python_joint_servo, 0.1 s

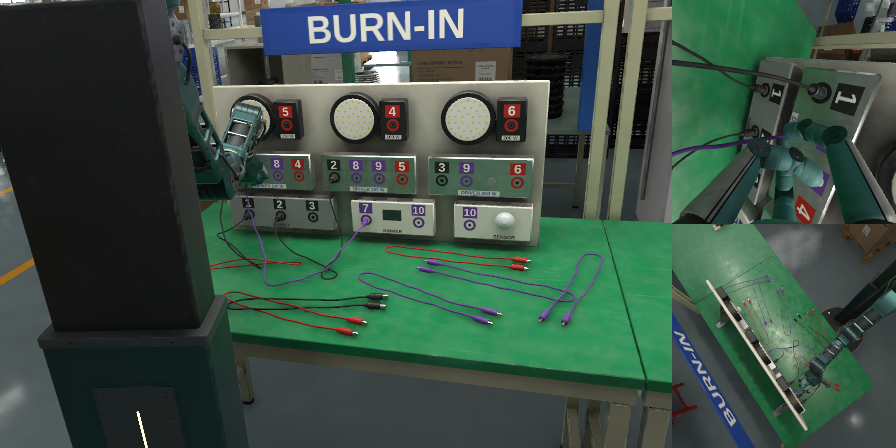R joints 5 30 80 19 -101 14, 663 9 181, 74 8 -67, 64 -39 67, 14, tips 0 30 106, 7 4 147, -7 4 147. Torso joints 769. Base. Camera -819 -361 676, 92 9 -39, 7 -100 -7
arm.servo_j([0.080, 0.518, 1.403, 0.332, -1.769, 0.248])
arm.gripper.move(0.014)
arm.move_thumb(0.000, 0.030, 0.106)
arm.move_index(0.007, 0.004, 0.147)
arm.move_middle(-0.007, 0.004, 0.147)
torso.move(0.769)
base.move(0.000, 0.000, 0.000)

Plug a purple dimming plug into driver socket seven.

arm.servo_j([0.080, 0.521, 1.403, 0.332, -1.772, 0.249])
arm.move_index(-0.007, -0.004, 0.138)
arm.move_middle(0.007, -0.005, 0.138)
